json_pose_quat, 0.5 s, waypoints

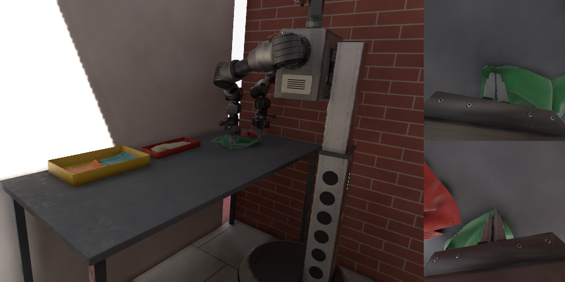R 362 -278 37, 1 0 -100, -90 44 0, 2. L 450 -94 16, 0 0 -100, 85 -53 -1, 1. Base. Camera -293 1339 448, 50 -83 -25, -85 -53 4
{"right": {"position": [0.362, -0.278, 0.037], "rotation": [0.003, -0.530, 0.848, 0.000], "gripper": 0.002}, "left": {"position": [0.450, -0.094, 0.016], "rotation": [0.002, -0.874, -0.485, 0.001], "gripper": 0.001}, "base": [0.000, 0.000, 0.000]}

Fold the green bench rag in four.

{"right": {"position": [0.356, -0.270, 0.097], "rotation": [0.003, -0.531, 0.848, 0.000], "gripper": 0.000}, "left": {"position": [0.454, -0.080, 0.096], "rotation": [0.000, -0.872, -0.489, 0.003], "gripper": 0.000}}
